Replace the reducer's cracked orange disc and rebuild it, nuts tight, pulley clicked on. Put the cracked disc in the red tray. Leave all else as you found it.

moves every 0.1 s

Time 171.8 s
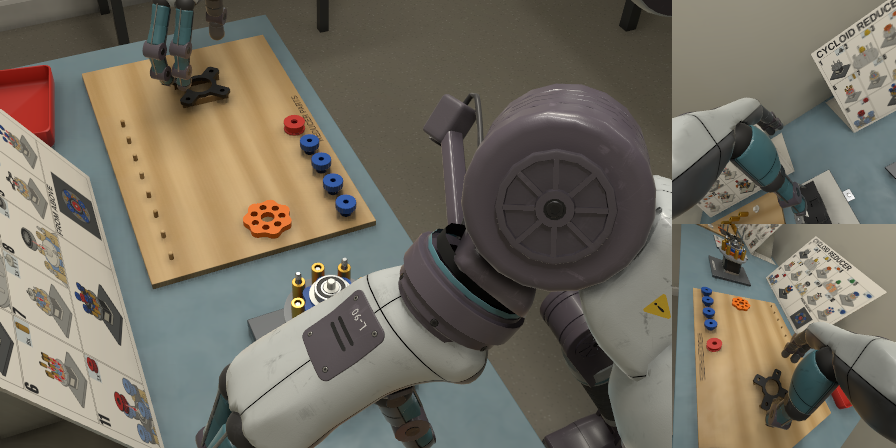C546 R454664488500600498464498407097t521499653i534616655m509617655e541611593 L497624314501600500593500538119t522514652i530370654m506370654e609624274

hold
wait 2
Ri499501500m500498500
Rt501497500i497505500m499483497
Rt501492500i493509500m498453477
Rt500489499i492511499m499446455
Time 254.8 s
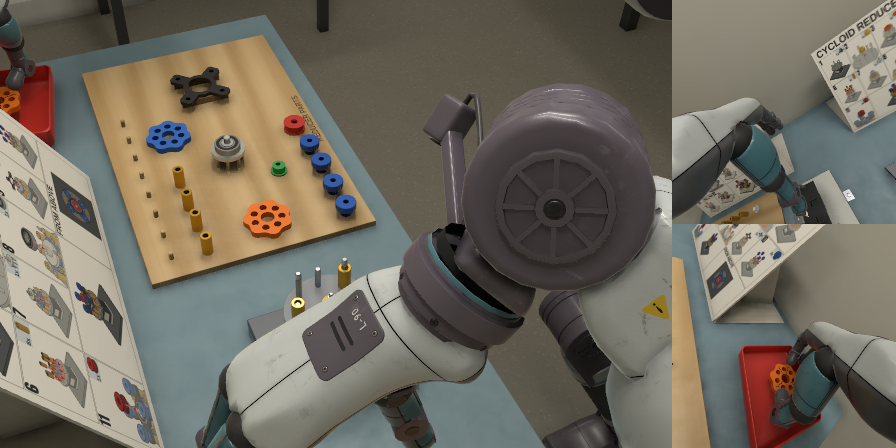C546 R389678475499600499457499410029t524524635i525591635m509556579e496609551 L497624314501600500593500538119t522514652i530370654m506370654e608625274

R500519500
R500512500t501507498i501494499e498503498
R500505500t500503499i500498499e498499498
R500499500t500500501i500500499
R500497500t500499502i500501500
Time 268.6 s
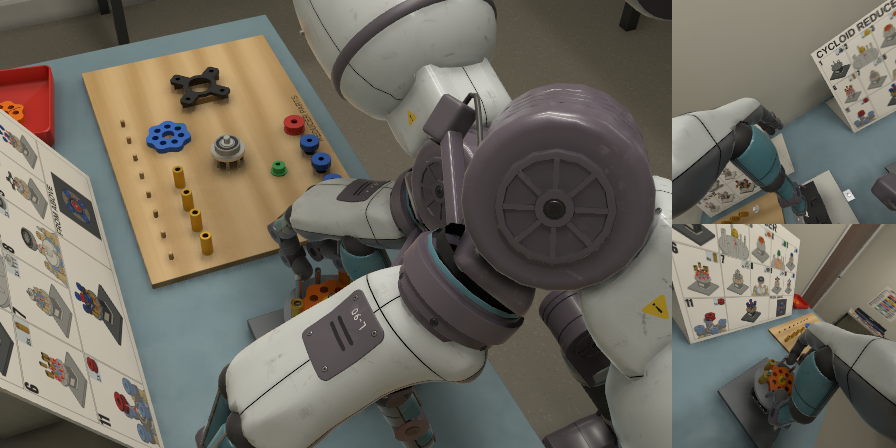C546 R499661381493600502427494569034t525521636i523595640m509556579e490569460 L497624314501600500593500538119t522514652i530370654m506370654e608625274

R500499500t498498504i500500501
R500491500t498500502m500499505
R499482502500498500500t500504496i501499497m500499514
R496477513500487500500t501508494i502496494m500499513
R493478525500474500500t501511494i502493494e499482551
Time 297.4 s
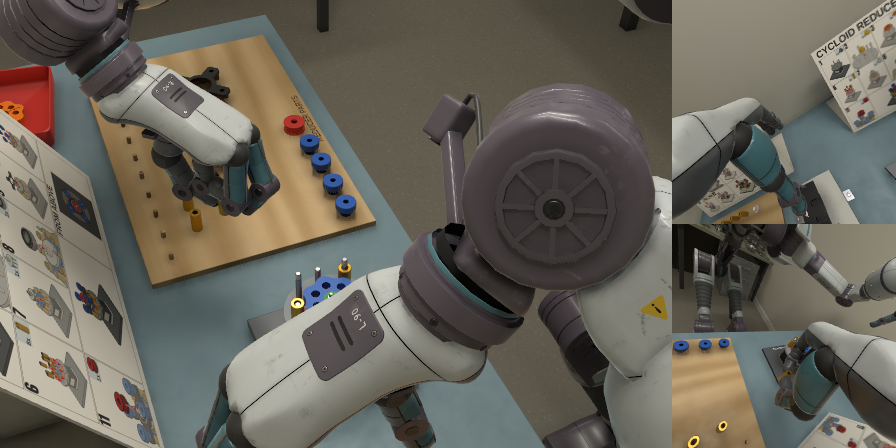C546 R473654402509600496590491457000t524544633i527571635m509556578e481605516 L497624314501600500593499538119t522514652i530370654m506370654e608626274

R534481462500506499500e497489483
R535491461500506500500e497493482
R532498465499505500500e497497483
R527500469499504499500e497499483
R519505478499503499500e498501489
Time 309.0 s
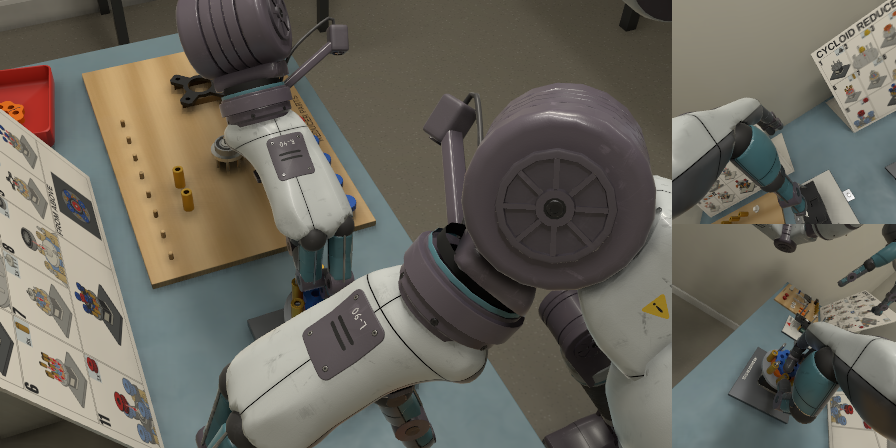C546 R495661387503600495539495408006t525539633i527574635m509556579e485594524 L497624314501600500593500538119t522514652i530370654m506370654e608625274

Rt500502500i499504501
hold
hold
R500492499i500503502
R498483501500501500500t500498500i499506502m500500501
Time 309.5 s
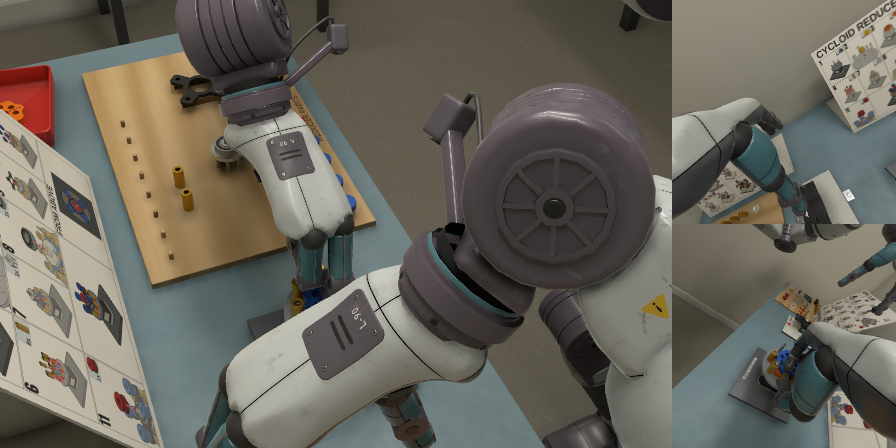C546 R495661387503600496539495408006t525540633i526577636m509556579e485593524 L497624314501600500593500538119t522514652i530370654m506370654e608625274

R489476511500506500500i500503500m500499507e508487515
R479476524500512500500t499498500i500500499m500500507e514486530
R468485538499518500500i500498499m500500507e520492544
R459497548498523500500t499500500m500500507e525499553
R456510552498525500500m500499506e527506554
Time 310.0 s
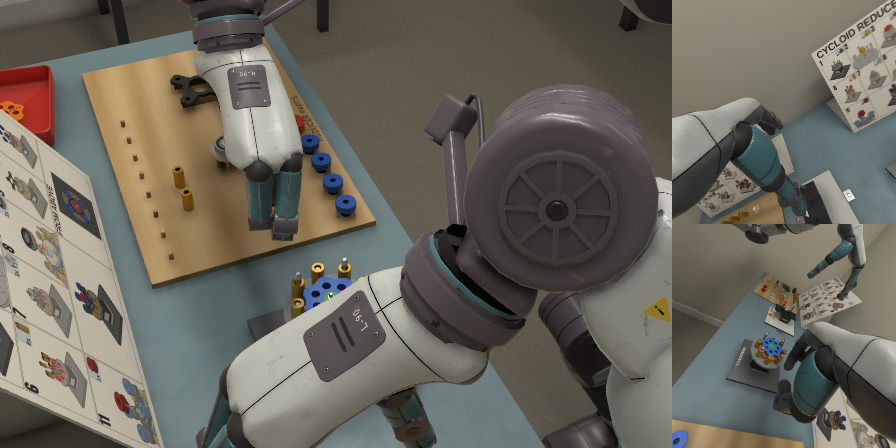C546 R483652401502600493515493401009t524538633i526579635m509555588e493589541 L497624314501600500593500538119t522514652i530370654m506370654e608626274

R457518550498525500500m500499504e526509547
R458525548499524501500e524511540
R459528547499524501500m500500501e523514536
R463531544499522501500e520513529
R468531539500519502500
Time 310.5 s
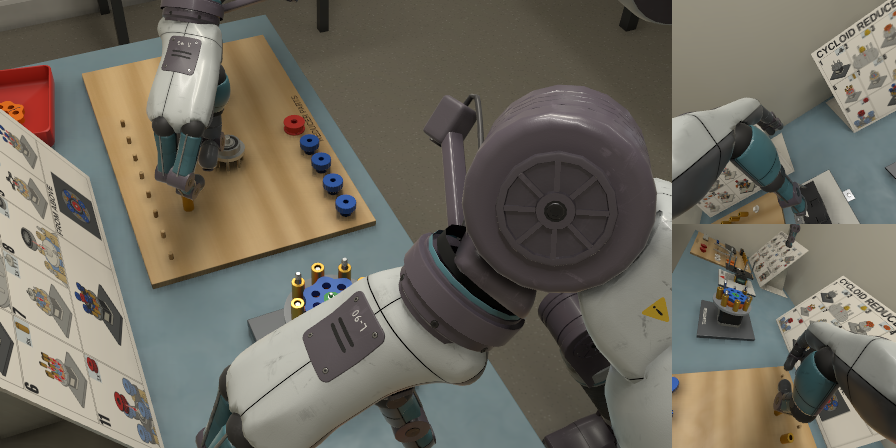C546 R461665426499599490472490405008t524538633i526579635m509554592e506596562 L497624314501600500593500538119t522514652i530370654m506370654e608626274

R479529524500512502500
R491525510
R498516501501501501500
hold
hold
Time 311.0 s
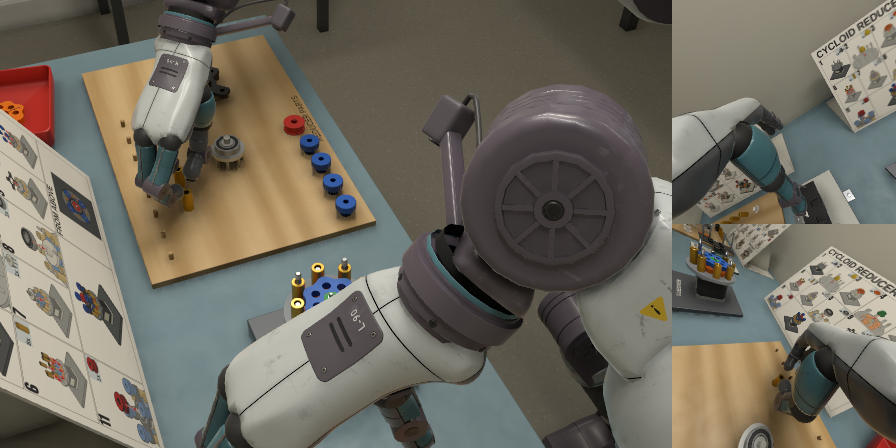C546 R455675432496599490462490408008t524538633i526579635m509554593e507599565 L497624314501600500593499538119t522514652i530370654m506370654e608626274

hold
R500507499
R499514497
R499516497
R500511498e498499498
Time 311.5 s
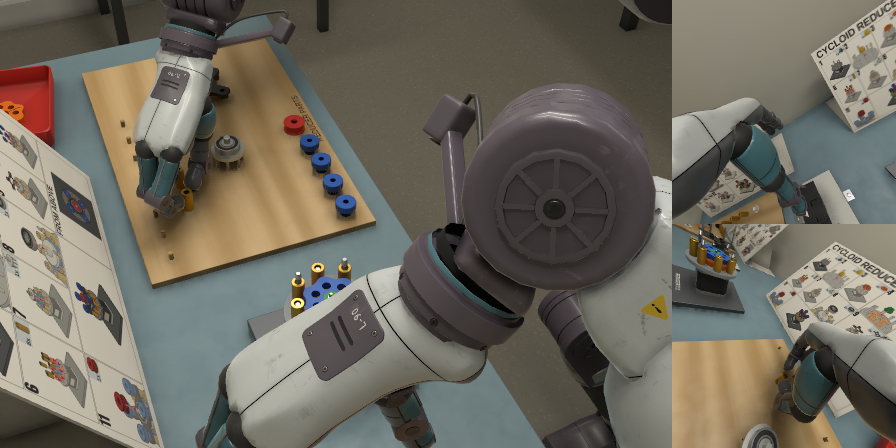C546 R455679432496599491462490408008t524538633i526579635m509554593e506601564 L497624314501600500593499538119t522514652i530370654m506370654e608626274

hold
R501501500
hold
Rt500503500i500496500
Rt500504500i501495500
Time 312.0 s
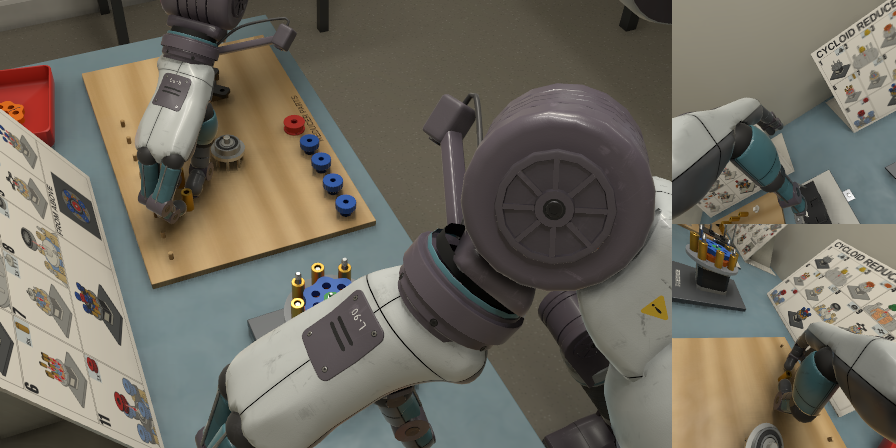C546 R455680432496599491462490408007t524539633i526578635m509554593e506600563 L497624314501600500593500538119t522514652i530370654m506370654e608626274

Rt500504500i501495500
Rt500503500i501495500
Rt500503500i500495500
Rt500498500i500499500
Rt500500499i500499499m500500499
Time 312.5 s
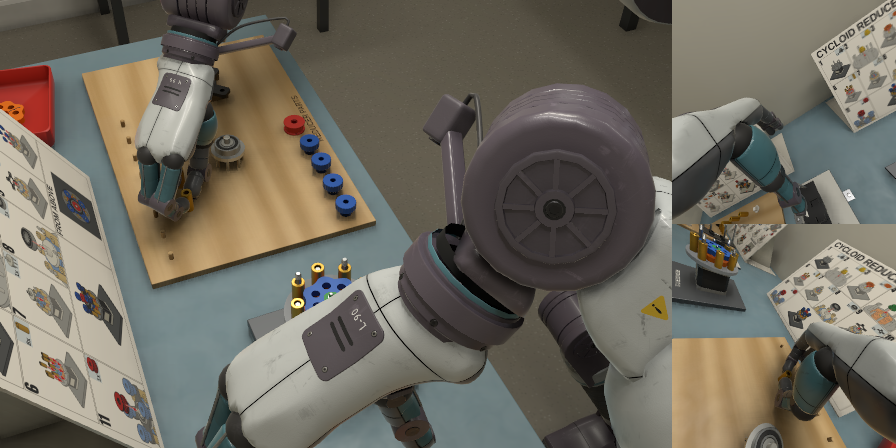C546 R455680431496599491462490408001t524541634i527572636m509554593e506600563 L497624314501600500593500538119t522514652i530370654m506370654e608626274

Rt501503498i501497498m500500496
Rt501505497i501496497
Rm500500496
Rt501505498i501495498m500500496
Rm500500496
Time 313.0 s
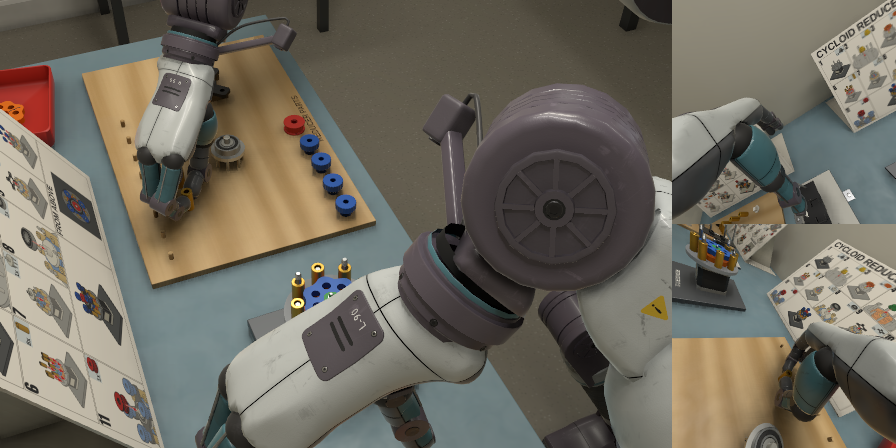C546 R455680431496599491462490408000t524543632i528571635m509555586e506600563 L497624314501600500593500538119t522514652i530370654m506370654e608626274

Rm500500496
Rm500500496
Rm500500496
hold
Rm500501497
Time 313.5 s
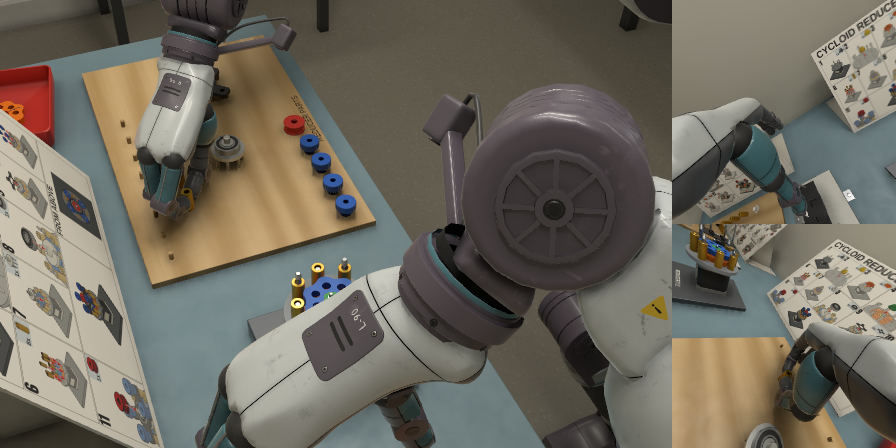C546 R455680431496599491462490408000t524543632i528570635m509555581e506600563 L497624314501600500593500538119t522514652i530370654m506370654e608626274

R500498500
R499493500
R499487500
R500480500
R503473497500503500500
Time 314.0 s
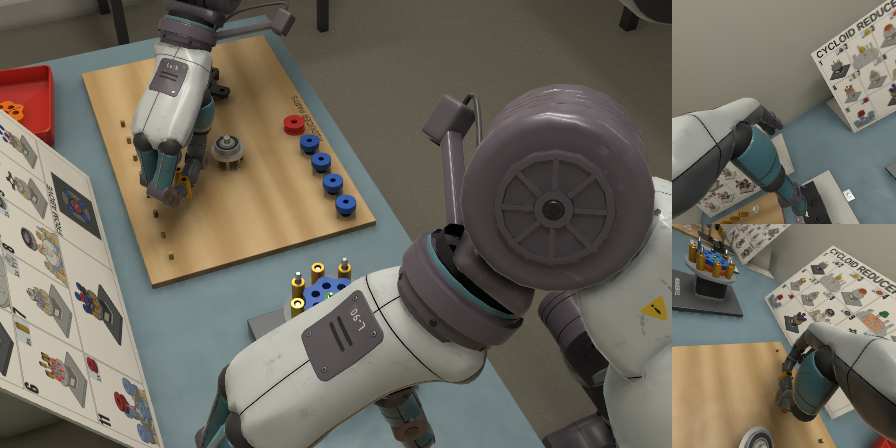C546 R455674431496599491462490408000t524543632i528570635m509556579e507599564 L497624314501600500593499538119t522514652i530370654m506370654e608626274

R506467492500508500500
R512468486500514500500e499492497
R517476480500520500500e493500492
R519483476501523500500e486499483
R520484473501525500500e481489474
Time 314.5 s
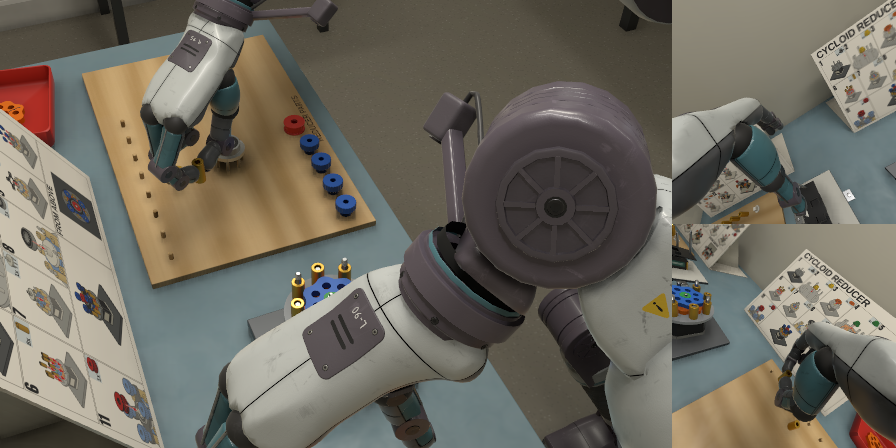C546 R462661423494600492435490425000t524543632i528570635m509556579e504597561 L497624314501600500593500538119t522514652i530370654m506370654e608626274

R523482470500529500500e476482461
R527480467500532501500e472474448
R529481465501534501500e469469433
R529484464502535501500e469467418
R530488463502536500500e472469409
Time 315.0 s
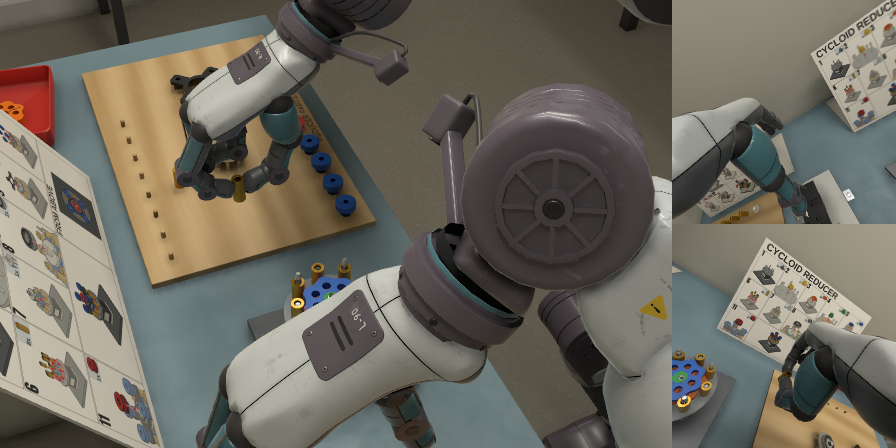C546 R475652408491599495406490468000t524543632i528570635m509556579e491584533 L497624314501600500593499538119t522514652i530370654m506370654e608626274

R529492462502535500500e478473403
R530496463502535500500e485480400
R530498463503536500500e491487400
R531500462503536500500e497495402
R532501460502537500500e504497406
